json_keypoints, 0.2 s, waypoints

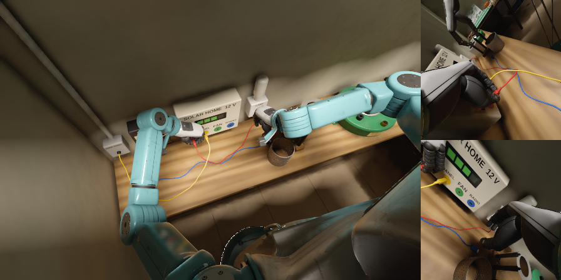R 464 -40 178, 3 -6 -100, 100 5 3, 32, tips 15 23 124, 21 71 125, 4 71 125. L 513 197 123, 11 -3 -99, 1 100 -3, 6, tips 15 -33 124, 20 -55 125, 3 -53 126. Base. Camera 118 229 821, 48 -11 -87, -27 -96 -3
{"right": {"points": [460.7, -32.5, 297.6, 438.3, -41.5, 177.1, 490.6, -38.7, 178.6], "thumb": [15.2, 23.3, 124.2], "index": [20.6, 70.7, 125.5], "middle": [3.8, 70.8, 124.9]}, "left": {"points": [499.5, 200.0, 242.7, 513.0, 209.9, 123.1, 512.6, 183.5, 123.8], "thumb": [14.5, -32.7, 124.4], "index": [20.0, -55.2, 124.7], "middle": [3.5, -52.8, 125.6]}, "base": [0.0, 0.0, 0.000]}

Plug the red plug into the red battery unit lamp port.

{"right": {"points": [461.2, -31.7, 297.5, 438.7, -41.3, 177.2, 490.7, -38.3, 178.4], "thumb": [15.4, 23.6, 124.3], "index": [20.6, 70.8, 125.4]}, "left": {"points": [500.5, 201.8, 242.3, 513.9, 208.7, 122.8, 513.8, 188.7, 123.3], "thumb": [15.8, -53.2, 117.3], "index": [19.8, -44.4, 120.3], "middle": [4.4, -44.5, 121.6]}, "base": [-0.1, -0.3, 0.000]}
